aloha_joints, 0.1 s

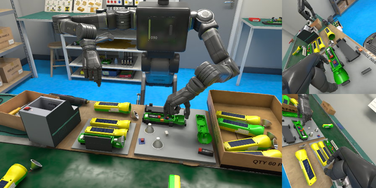R joints 88 73 -81 120 74 -59 26, 462 -267 914, 0 0 -100, 91 42 0, 5, tips 15 33 125, 16 61 126, 6 44 74, -10 40 66, -21 39 60. L joints 59 19 -40 75 73 -89 -55, 540 79 818, 3 5 -100, 4 100 6, 47, tips 15 -4 124, 15 -89 125, 6 -44 74, -10 -40 66, -21 -39 59. Torso joints 232. Camera 1252 2 1322, -86 -9 -50, -10 99 1
[1.033, 0.334, -0.706, 1.315, 1.276, -1.556, -0.968, 0.49, 0.015, -0.004, 0.124, 0.015, -0.089, 0.125, 0.006, -0.044, 0.074, -0.010, -0.040, 0.066, -0.021, -0.039, 0.059, 1.533, 1.275, -1.406, 2.099, 1.290, -1.029, 0.453, 0.05, 0.015, 0.033, 0.125, 0.016, 0.061, 0.126, 0.006, 0.044, 0.074, -0.010, 0.040, 0.066, -0.021, 0.039, 0.060, 0.232]

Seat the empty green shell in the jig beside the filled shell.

[1.034, 0.401, -0.686, 1.305, 1.286, -1.571, -1.042, 0.49, 0.015, -0.004, 0.124, 0.015, -0.089, 0.125, 0.007, -0.043, 0.074, -0.010, -0.040, 0.065, -0.021, -0.039, 0.059, 1.533, 1.275, -1.406, 2.099, 1.290, -1.029, 0.453, 0.06, 0.015, 0.033, 0.125, 0.016, 0.061, 0.126, 0.006, 0.044, 0.074, -0.010, 0.040, 0.066, -0.021, 0.039, 0.060, 0.232]
